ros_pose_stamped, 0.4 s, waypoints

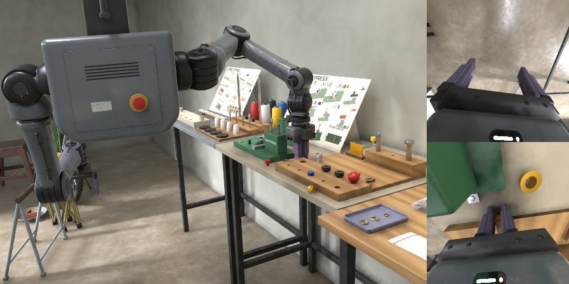R 153 -606 814, 0 -1 -100, 25 -97 1, 19. L 469 220 672, 0 0 -100, 0 100 0, 94. Base. Camera -1126 -71 1268, 95 -16 -26, -19 -98 -7
right_pose: {position: {x: 0.1527, y: -0.6059, z: 0.8141}, orientation: {x: 0.992, y: 0.126, z: -0.003, w: 0.003}}
right_gripper: {position: 0.0185}
left_pose: {position: {x: 0.4690, y: 0.2204, z: 0.6724}, orientation: {x: 0.000, y: 1.000, z: 0.000, w: 0.000}}
left_gripper: {position: 0.0940}
base: {forward: 0.0000, left: 0.0000, turn_left: 0.000}

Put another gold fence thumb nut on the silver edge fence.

right_pose: {position: {x: 0.1642, y: -0.6141, z: 0.8702}, orientation: {x: 0.961, y: 0.214, z: -0.160, w: -0.067}}
right_gripper: {position: 0.0000}
left_pose: {position: {x: 0.4687, y: 0.2204, z: 0.6725}, orientation: {x: 0.000, y: 1.000, z: 0.000, w: 0.000}}
base: {forward: -0.0001, left: 0.0000, turn_left: 0.000}
